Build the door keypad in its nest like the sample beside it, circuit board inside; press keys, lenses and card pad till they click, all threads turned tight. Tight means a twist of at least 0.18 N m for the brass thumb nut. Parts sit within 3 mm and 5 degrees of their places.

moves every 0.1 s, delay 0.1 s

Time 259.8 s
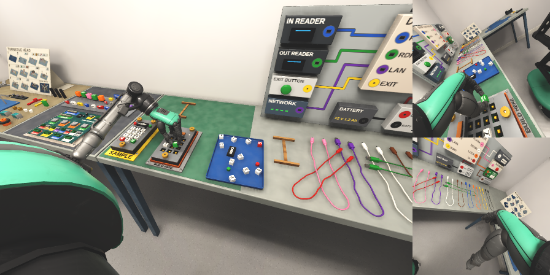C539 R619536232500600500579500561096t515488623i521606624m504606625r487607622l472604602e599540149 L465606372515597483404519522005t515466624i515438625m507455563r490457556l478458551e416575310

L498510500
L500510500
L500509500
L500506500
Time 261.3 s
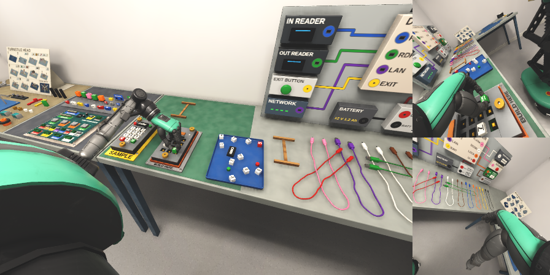C539 R619536232500600500579500561096t515488623i521606624m504606625r487607622l472604602e599540149 L464613372513597481406518528005t515466624i515438625m507455563r490457556l478458551e419576311

L499501503
L499501502502500500500
L500501500503500501500
L501501497507500504500
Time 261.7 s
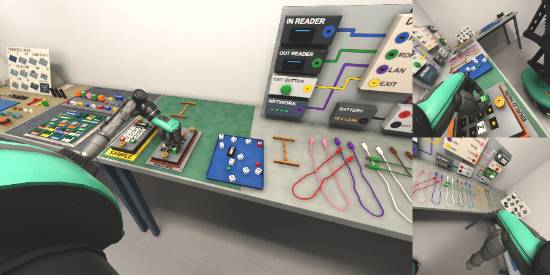C539 R619536232500600500579500561096t515488623i521606624m504606625r487607622l472604602e599540149 L464614373513597482406518528005t515466624i515438625m507455563r490457556l478458551e419576312

L502502495510500505500t501490497i502510497
L502501495509500505500t500497499i500503499
L502500496506500503500t500501500i500499500
L501499498503500502500t500501500i500499500
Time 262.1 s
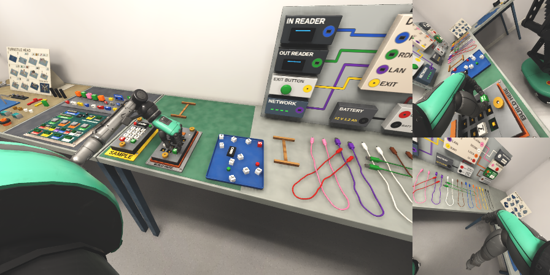C539 R619536232500600500579500561096t515488623i521606624m504606625r487607622l472604602e599540149 L464615371507600493405509530005t515467624i516438625m507455563r490457556l478458551e414577308

L500498500t500502500i500498500
L500496501t500502500i500498500
L500495500501500500500t500498500i500502500m499502511r500503510l501502509
L501494500503500502500t501492498i501508498m499502510r500503509l501502507
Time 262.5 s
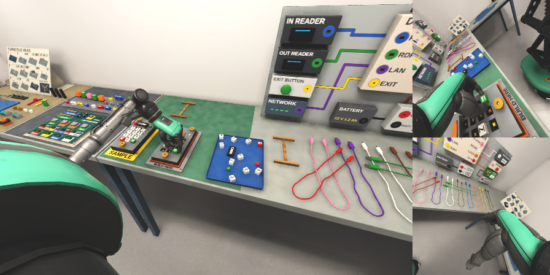C539 R619536232500600500579500561096t515488623i521606624m504606625r487607622l472604602e599540149 L464614371505600496405506530009t515469624i515435625m507455563r490457556l478458551e413577307

L502494500504500505500t502486496i502513496m500501505r500501504l500501503
L502496500t500497500i500502500m500499504r500500503l500500502
L501499500501500502500i499498502
Lt499504503i499497503
